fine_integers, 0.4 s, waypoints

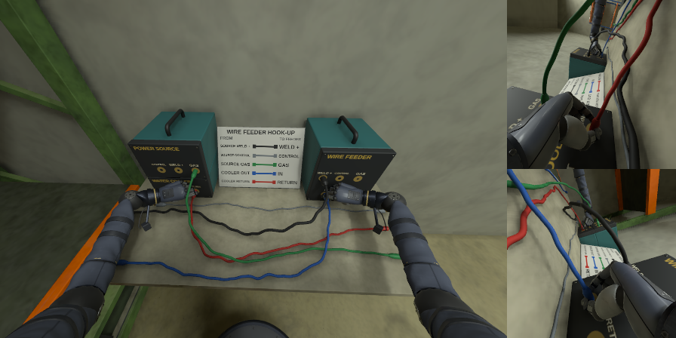R 599 -317 55, 61 34 -72, 0 91 43, 6, tips 17 31 124, 15 61 126, 7 45 62, -10 43 56, -22 41 51. L 616 267 55, 65 -35 -68, 4 90 -43, 6, tips 18 -33 124, 16 -62 126, 7 -45 63, -10 -43 56, -22 -42 51. Base. Head 0 42. Camera 134 0 636, 74 0 -67, 0 -100 0
59895,-31705,5485,1797,24341,5453,638,1693,3149,12398,1542,6078,12553,666,4494,6222,-996,4278,5553,-2188,4145,5075,61561,26698,5492,-1436,23766,-5540,570,1781,-3284,12409,1563,-6214,12572,689,-4494,6308,-1031,-4269,5576,-2180,-4171,5126,0,0,0,5,7325

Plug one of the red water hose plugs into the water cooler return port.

59764,-31777,5530,1791,24346,5479,1935,1593,2218,12395,1465,7094,12554,666,4394,6572,-996,4128,5803,-2188,4045,5325,61441,26683,5473,-1421,23787,-5528,1943,1676,-2163,12411,1527,-7235,12565,689,-4344,6658,-1031,-4169,5876,-2130,-4021,5376,4,-1,1,12,7323
